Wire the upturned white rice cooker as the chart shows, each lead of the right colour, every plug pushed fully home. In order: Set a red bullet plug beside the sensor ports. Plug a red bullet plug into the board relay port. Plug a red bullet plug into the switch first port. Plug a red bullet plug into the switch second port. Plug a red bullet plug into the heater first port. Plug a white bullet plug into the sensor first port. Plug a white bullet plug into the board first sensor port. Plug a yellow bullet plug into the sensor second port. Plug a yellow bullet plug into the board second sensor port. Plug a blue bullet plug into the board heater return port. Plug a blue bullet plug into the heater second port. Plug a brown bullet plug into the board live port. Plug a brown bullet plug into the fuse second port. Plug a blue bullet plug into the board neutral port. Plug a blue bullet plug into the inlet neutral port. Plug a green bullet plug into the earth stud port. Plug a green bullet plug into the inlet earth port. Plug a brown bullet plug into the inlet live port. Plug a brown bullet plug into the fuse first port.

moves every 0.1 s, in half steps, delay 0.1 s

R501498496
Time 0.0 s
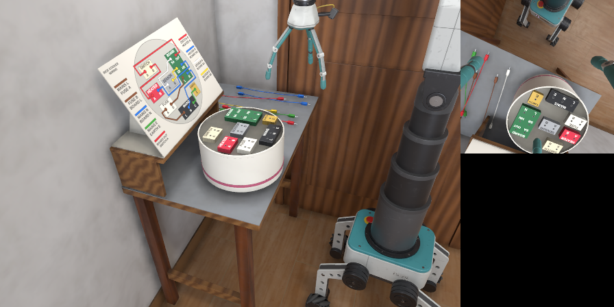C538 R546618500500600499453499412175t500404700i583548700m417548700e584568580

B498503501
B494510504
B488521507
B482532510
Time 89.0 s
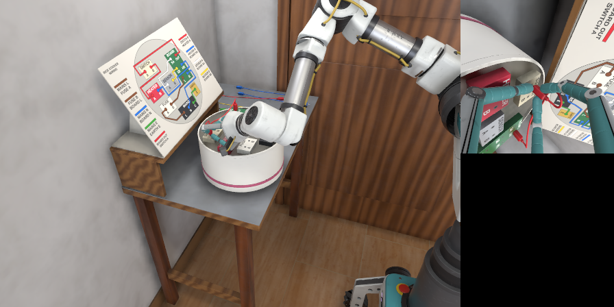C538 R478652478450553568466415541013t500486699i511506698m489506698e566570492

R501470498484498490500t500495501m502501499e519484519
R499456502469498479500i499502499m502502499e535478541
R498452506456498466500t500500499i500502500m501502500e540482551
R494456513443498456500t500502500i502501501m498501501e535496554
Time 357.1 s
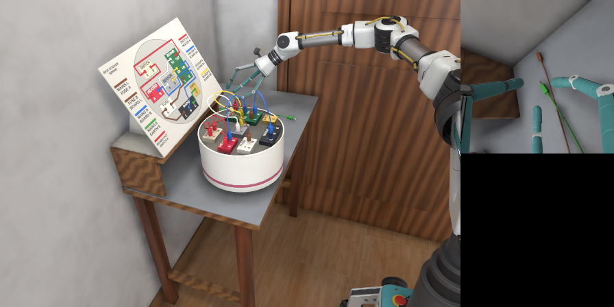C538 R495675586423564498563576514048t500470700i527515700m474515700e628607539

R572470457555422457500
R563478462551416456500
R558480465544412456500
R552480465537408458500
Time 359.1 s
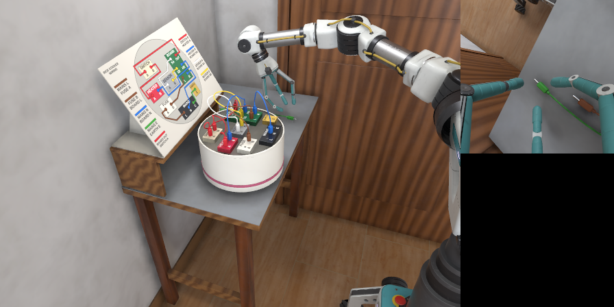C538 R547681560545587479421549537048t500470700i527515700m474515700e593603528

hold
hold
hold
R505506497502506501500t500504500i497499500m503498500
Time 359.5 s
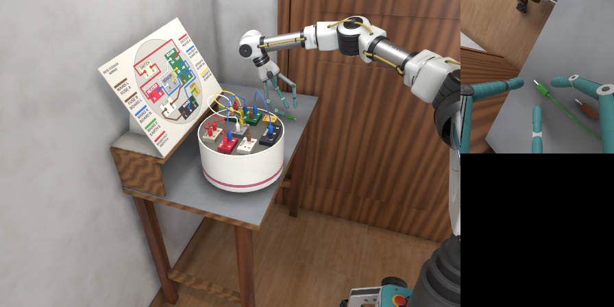C538 R548684560545587479421550536048t500470700i527515700m474515700e593603529

R508516501502512501500t500509500i492496500m508495500
R514530503499520502500t500503500i498499500m502499500
R516538503499526502500t500506498i493496498m508496498
R516540503t500503500i498499500m503499500
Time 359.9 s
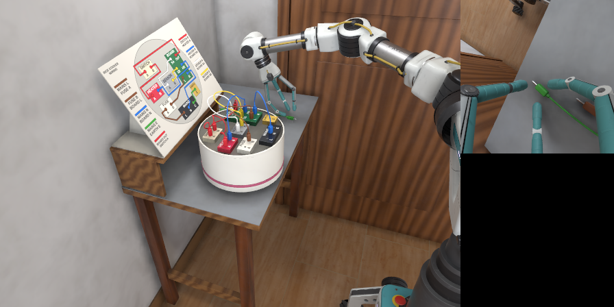C538 R549687560543587476423549541037t500476700i522512700m478512700e594604529

R512536502502512501500t500504500i496498500m504498500
R507526498t500503501i497499501m503498501
R506516496t500506500i494497500m505497500
R504508495i491495500
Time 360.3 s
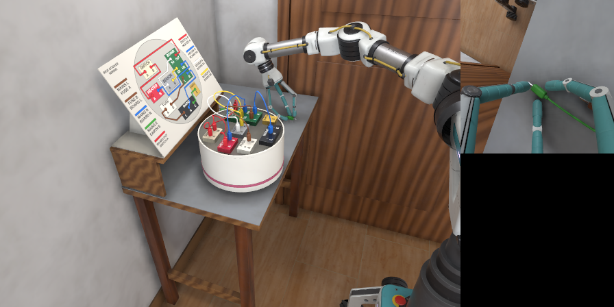C538 R550693561541587473426549547025t500481700i517510699m484509700e595608530

R504504495t500505500i496498500m505497500
R502502494t500505500i496498500m504498500
R502502494t500501500i499500500m501500500
Rt500504498i493497498m506498498
Rt500508496i489494495m511495495
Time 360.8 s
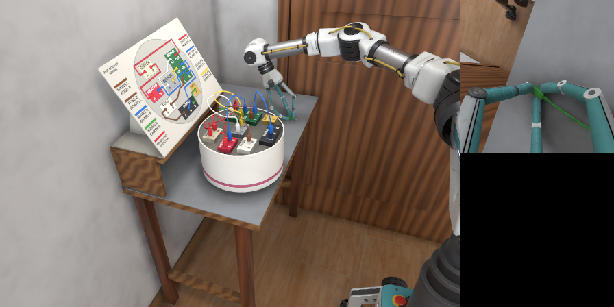C538 R551694561541587473426549547013t500487700i511506699m488505700e595608530

Rt500510496i487493495m514494495
hold
R503496497
R501492496
R501476498
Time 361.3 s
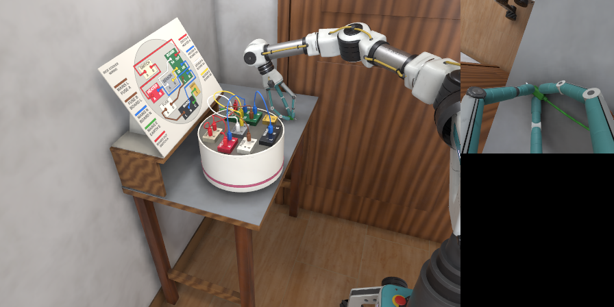C538 R551694561541587473427549547009t500489698i509504698m489504699e595609530

R498456499
R496434501
R493424502
R494440500e475484487
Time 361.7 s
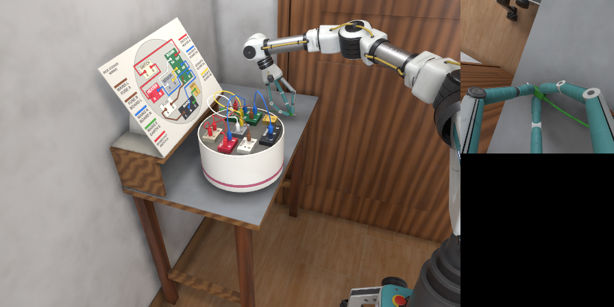C538 R550688561541587473426549547009t500489698i509504698m489505699e596607530

Re477492488
R501486496
hold
hold
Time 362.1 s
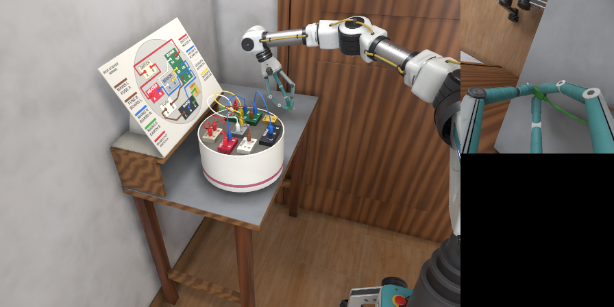C538 R549682562541587473426549547009t500489698i509504698m489505699e594603529

hold
hold
R504484495496498505500t500508497i485494494m514494494
R504468495490494509500
R505448497485488518500t500504499i483495494m515494494
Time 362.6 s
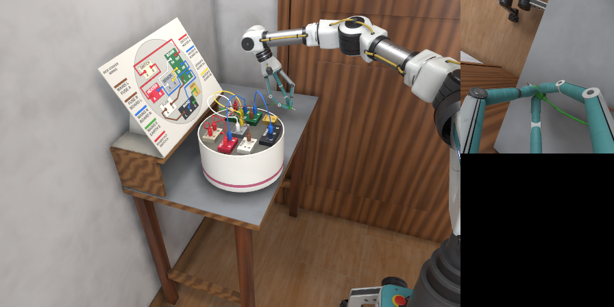C538 R549681562540587473426548546006t500493696i509503698m489504698e595603529

R507432498481484525500
R506414500477480530500m516495494
R507396498477480532500i483496493m516496494
R502382494478478533500t500503499e520464503
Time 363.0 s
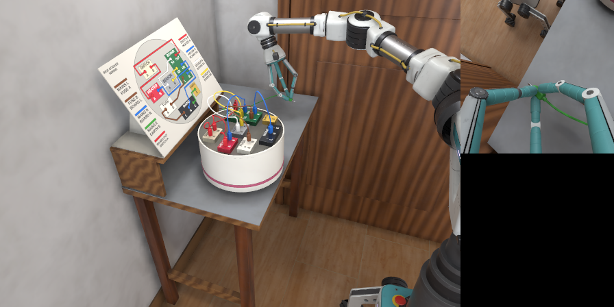C538 R549671562530589466415542534006t500493697i509503698m489503698e601600531

R499372489480478533500e516450497
R499364477480478535500i483496494m517496494e519436494
R500362462482478536500i483497494m517497494e530428491
R505370442482480536500t500502500e552442501
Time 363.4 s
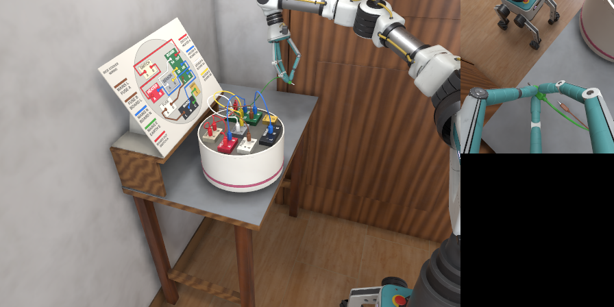C538 R547653560519590460406529520006t500493697i509503698m489503698e607591532

R506386426483480537500e569462508
R507402405485480537500i483497493m517497494e585484516
R510418389485478537500i482497493
R511434373487478538500
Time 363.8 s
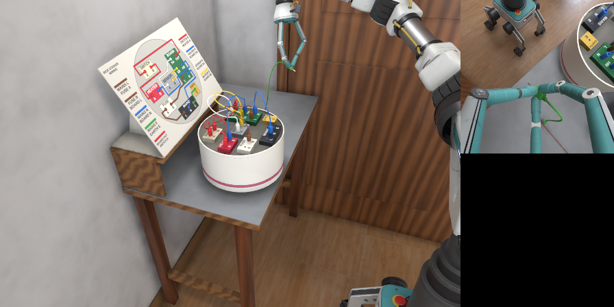C538 R547632547504588453400507505006t500494697i509504698m489504698e619583533

R516450360487480538500t500501500i482497493m517498494
R516468351489480539500
R517482343490480541500e593550512
R516492334490482541500i482498493e588554508
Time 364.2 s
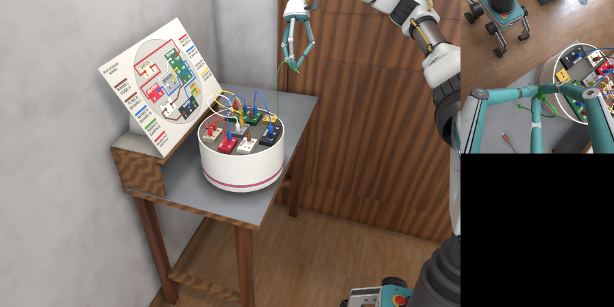C538 R548624525491585447401485493006t500494697i509504698m489504698e636587536

R513494325492482542500e577550505
R504496324492482542500t501500500e558544503
R491498326494482542500e540532501
R473500330496482543500m518498494
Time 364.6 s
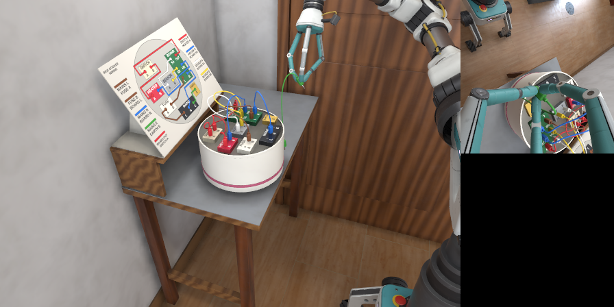C538 R548624500479580444408465485006t500494697i508505698m489504698e649595537

R454498335496484543500t500499500
R439496349498484544500m518499494
R428496368498484544500
R420498399502486545500e464482501
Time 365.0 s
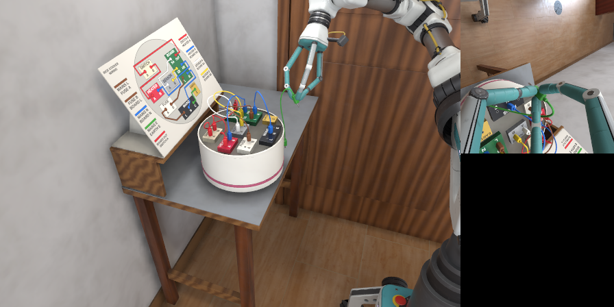C538 R541623473466573440421444477006t500493697i508505698m489504698e649596537

R416500430502486545500e466482499
R415502465504488546500e470494501
R415502495504488546500e478508503
R422502531506490544500t500500501i482497493e490522505
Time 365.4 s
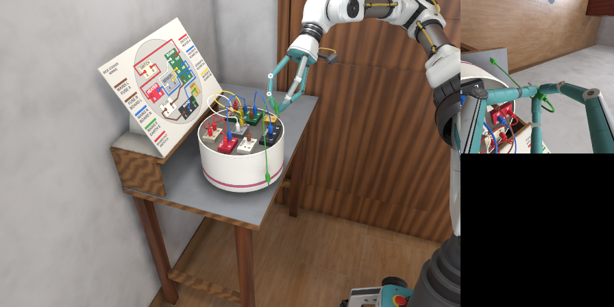C538 R526623459455564438439427469007t500493697i509505698m489505699e642592537

R434500552507492542500e503526505
R454494554507494536500
R473490548506496527500
R493486559
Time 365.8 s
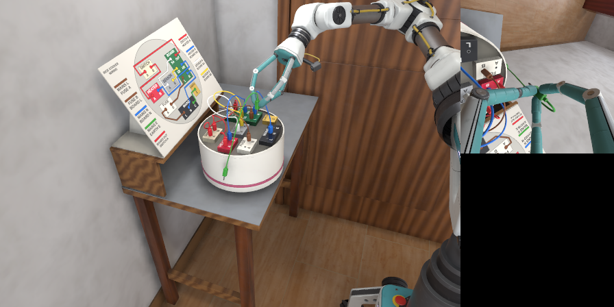C538 R513622467443553437461415463007t500493698i509505698m489505699e641594538

R509488579
R529494596501502503500
R545508599
R547526592
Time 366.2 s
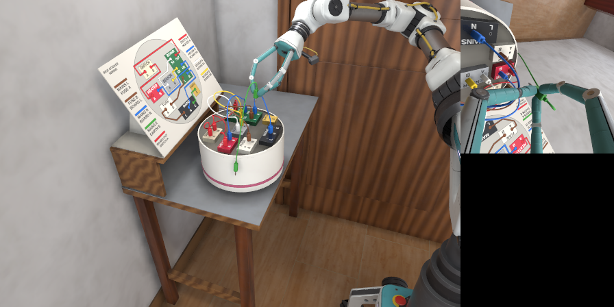C538 R514621480441551438466414462007t500493698i509505698m489505699e646599538

R540544583500500500500
R526562574t500507497i485492494m516492494
R516572565
R514576551
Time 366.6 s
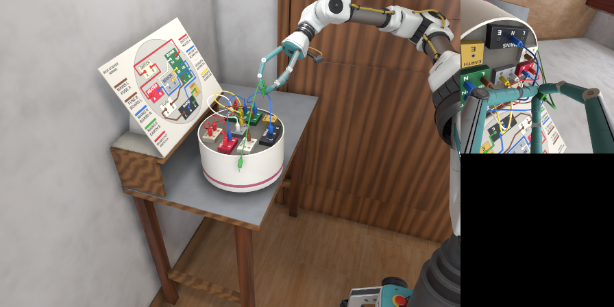C538 R520628495441551438466414463005t500494697i509503698m489504698e654605538

R517574537i484493494
R520566522
R521558511
R518546504
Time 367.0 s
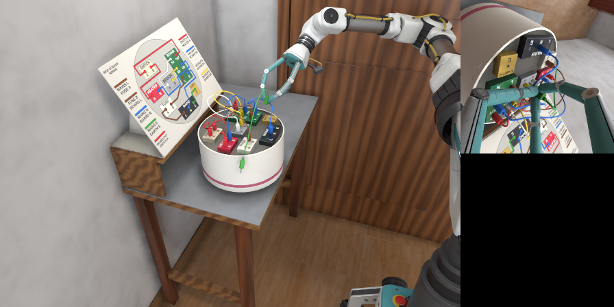C538 R523640501441551437466414462005t500495697i509503699m489503698e657609537

R511534499
R505520497
hold
hold
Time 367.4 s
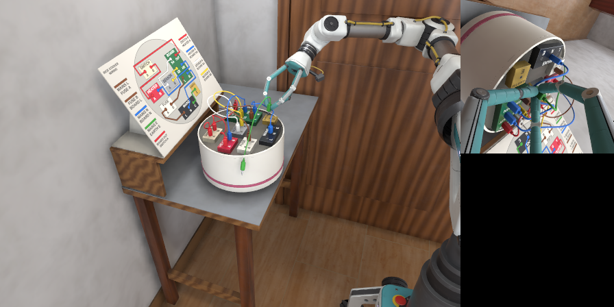C538 R525647502441551438466414462005t500495697i509503699m489503698e660610537

hold
hold
R497478491503500497500
R491456482508500494500
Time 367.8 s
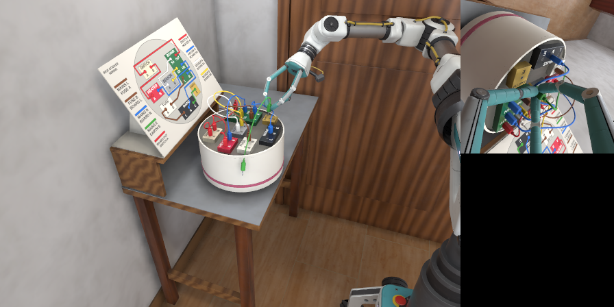C538 R525647502441551438466414462005t500495697i509503699m489503698e660610537

R483426469511498491500
R475404456516498489500
R467392442518498485500
R462390430520498486500
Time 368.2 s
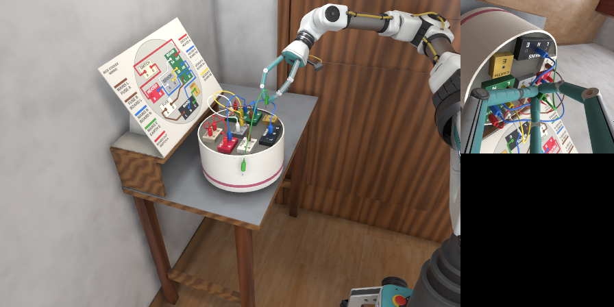C538 R522636498444558441462419456005t500495697i509503699m489503698e655607538

R460402425518498485500e417414495
R463418428517498487500e427412490
R477438437
R491460451
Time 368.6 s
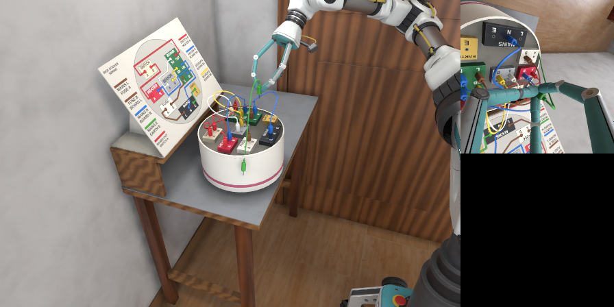C538 R516621487450568447456427448004t500495697i509503699m489503698e641594538

R500478468
hold
hold
hold
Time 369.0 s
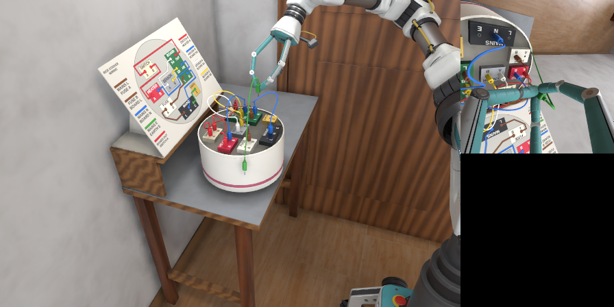C538 R515618482451570448455428447004t500495697i509503699m489503698e638590537

hold
R509508516501502498500
R516520535501504496500
R521534549
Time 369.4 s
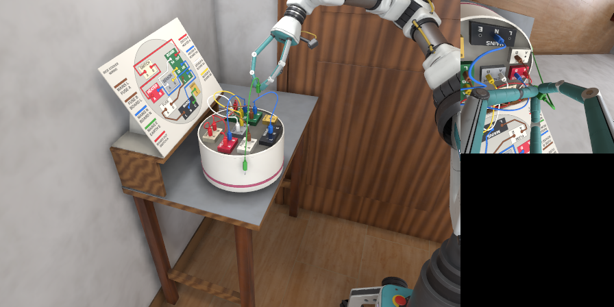C538 R516618483451570448454429447004t500495697i509503699m489503698e638590537

R523544552503502497500
R521554545
R518560535
R518562529
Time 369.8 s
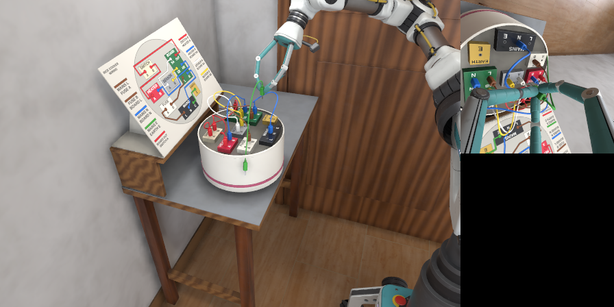C538 R519625491451571449452430447004t500495697i509503699m489503698e642595538

R520562530
R519560532
R518560535
R516554535
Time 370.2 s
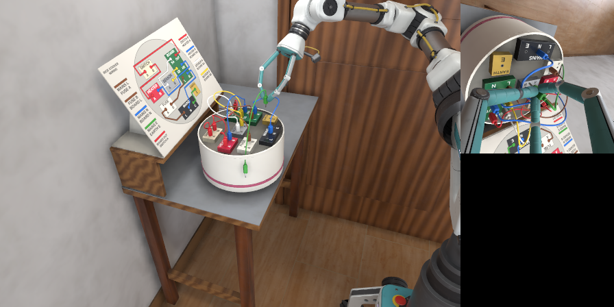C538 R522636496452571449452430447004t500495697i509503699m489503698e647600538

R515548530
R514536520
R511524510
R506512502500500500500
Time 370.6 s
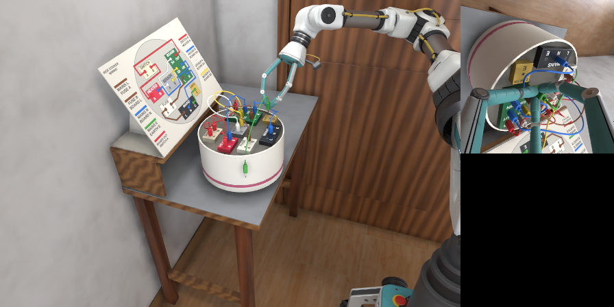C538 R524645502452571449452430447004t500495697i509503699m489503698e650604538

hold
hold
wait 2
R506500496
R509504492
